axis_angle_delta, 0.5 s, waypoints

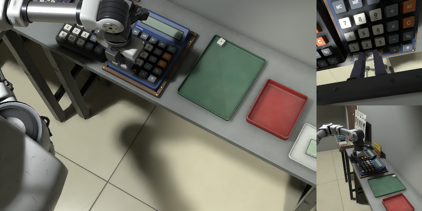R 591 27 47, -1 0 -100, 10 -100 0, 19. Camera 162 -487 1278, 28 28 -92, 59 -81 -6

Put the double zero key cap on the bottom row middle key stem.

position: 0.0 0.0 0.0; gripper: 3.4
